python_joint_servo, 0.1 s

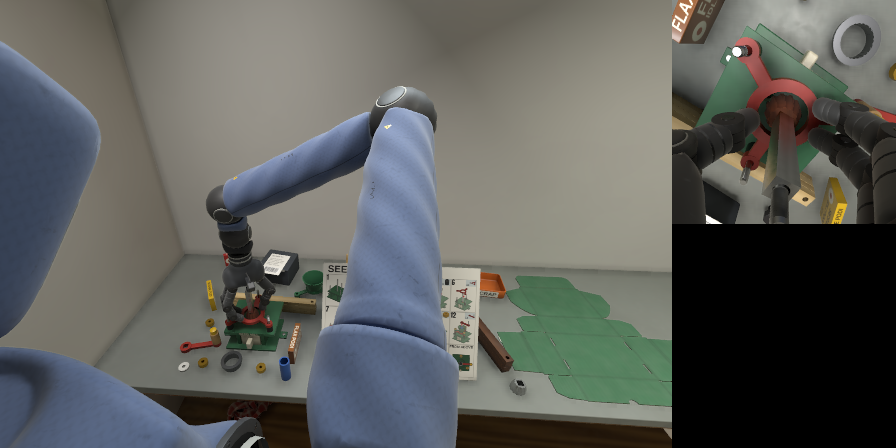R joints 112 5 -116 110 -60 13 67, 620 135 113, 1 0 -100, -60 80 0, 46, tips 0 -34 177, 15 35 178, -15 34 178. Torso joints 684. Base. Camera 10 -239 798, 84 16 -51, 19 -98 -1
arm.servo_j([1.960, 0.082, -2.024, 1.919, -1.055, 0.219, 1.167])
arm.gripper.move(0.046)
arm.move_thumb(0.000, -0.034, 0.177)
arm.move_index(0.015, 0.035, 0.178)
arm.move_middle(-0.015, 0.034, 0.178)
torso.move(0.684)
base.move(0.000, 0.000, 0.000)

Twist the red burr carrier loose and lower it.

arm.servo_j([1.962, 0.082, -2.022, 1.919, -1.057, 0.223, 1.167])
arm.gripper.move(0.031)
arm.move_thumb(0.000, 0.008, 0.157)
arm.move_index(0.015, 0.004, 0.167)
arm.move_middle(-0.015, 0.001, 0.166)
